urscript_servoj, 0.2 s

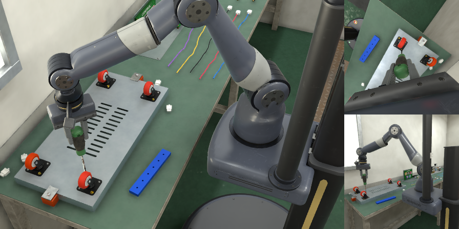R joints -37 41 69 0 70 77, 481 314 185, 0 0 -100, 65 76 0, 31. Torso joints 582. Base. Camera -57 944 1049, 27 -66 -70, -92 -39 0
servoj([-0.6410, 0.7184, 1.1981, -0.0033, 1.2213, 1.3522])
rq_move(183)
set_torso([0.582])
set_base([0.000, 0.000, 0.0000])

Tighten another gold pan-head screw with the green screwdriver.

servoj([-0.6391, 0.7167, 1.1998, -0.0018, 1.2208, 0.8523])
rq_move(206)
